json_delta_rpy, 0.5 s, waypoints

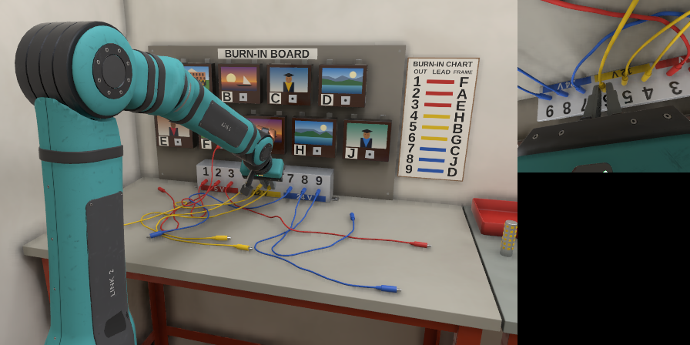R 770 22 858, 71 10 -70, -14 99 0, 11. Camera -325 -465 1277, 86 41 -30, 43 -90 -1

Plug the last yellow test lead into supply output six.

{"arm": {"position": {"x": 14.7, "y": 2.3, "z": -14.4}, "rotation": {"roll": 0.5, "pitch": -0.1, "yaw": 0.0}, "grip": 0.00}}
